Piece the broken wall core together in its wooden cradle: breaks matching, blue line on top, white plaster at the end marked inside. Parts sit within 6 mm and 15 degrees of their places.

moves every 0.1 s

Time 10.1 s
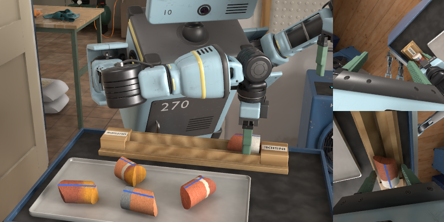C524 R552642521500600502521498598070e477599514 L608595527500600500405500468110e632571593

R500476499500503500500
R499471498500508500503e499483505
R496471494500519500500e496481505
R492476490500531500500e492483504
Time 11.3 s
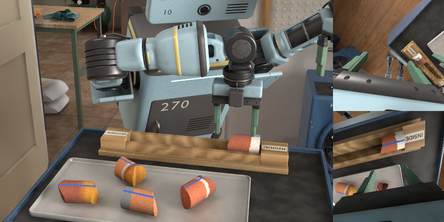C524 R541627506502600501595499470073e465584517 L608595527500600500405500468110e632571593

R487500483500554501500
R487500483500554501500
R487500482500554500500
R487501482500554500500
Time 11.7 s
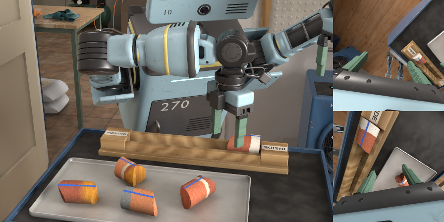C524 R535627499501600500543499410073e461581518 L608595527500600500405500468110e632571593

R486500483500554501500e494492504
R486499483500554501500e494489506
R486500483499555500500
R486500483500555500500
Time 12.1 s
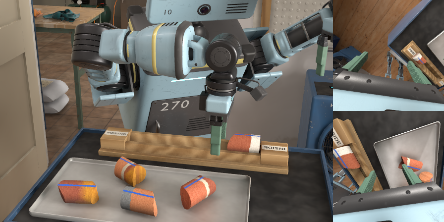C524 R529627491500600500464500407073e459578520 L608595527500600500405500468110e632571593

R486500483500554500500
R487500483500554500500e497493504
R487501484500554500500e498493504
R487501484500554500500e495501500
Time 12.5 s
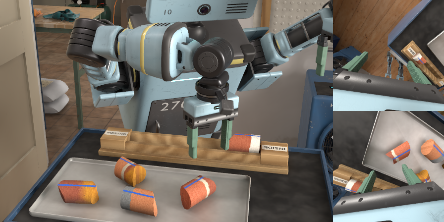C524 R523627484500600501407501463073e457576521 L608595527500600500405500468110e632571593

R486504483500554500500e495505497
R486508483500554501500e496504498
R487510485500551501500e495507496
R489511487499545500500e494507496
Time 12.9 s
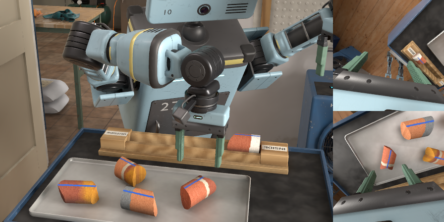C524 R518629477500600501408500540073e455578520 L608595527500600500405500468110e632571593

R492510490499533500500
R495505494500521500500
R498502498500510500500
hold
